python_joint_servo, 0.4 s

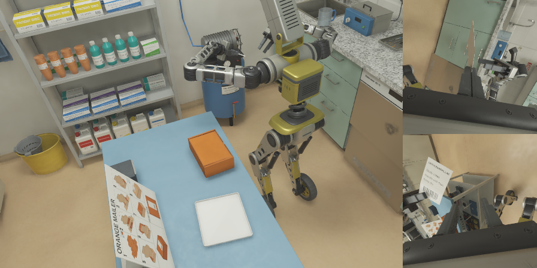R joints 66 55 -55 105 111 -75 -133, 440 -131 179, 2 71 -70, -3 -70 -71, 44. L joints 97 51 -98 103 -40 42 34, 461 49 206, 7 -86 -50, 5 -50 86, 0. Torso joints 400. Base. Camera -1085 981 1165, 70 -28 -66, -46 -88 -11
right.servo_j([1.159, 0.955, -0.957, 1.825, 1.941, -1.301, -2.321])
right.gripper.move(0.044)
left.servo_j([1.694, 0.894, -1.707, 1.800, -0.700, 0.727, 0.594])
left.gripper.move(0.000)
torso.move(0.400)
base.move(0.000, 0.000, 0.000)

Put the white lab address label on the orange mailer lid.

right.servo_j([1.161, 0.948, -0.960, 1.823, 1.936, -1.300, -2.317])
left.servo_j([1.692, 0.901, -1.706, 1.802, -0.699, 0.728, 0.591])
base.move(0.057, 0.003, 0.098)
